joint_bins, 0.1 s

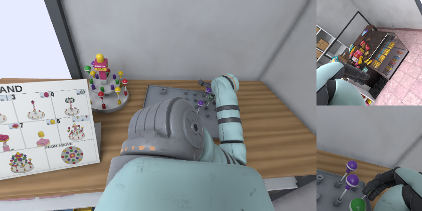R joints -39 6 94 112 51 -88 67, -206 -676 105, 8 -26 -96, -55 -81 18, 34, tips 13 16 104, 20 63 105, 6 63 105. L joints 106 93 -55 112 135 -113 84, 414 293 456, 1 0 -100, -100 0 -1, 81, tips 13 10 103, 18 -89 104, 3 -90 105. Torso joints 282. Base. Head -85 44. Camera 41 -82 564, 1 -72 -69, -99 -9 8

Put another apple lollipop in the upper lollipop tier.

129 128 127 126 126 131 127 89 128 130 128 128 126 128 128 126 128 128 128 128 128 128 128 128 255 128 128 128 128 128 128 128 128 128 128 128 128 128 128 128
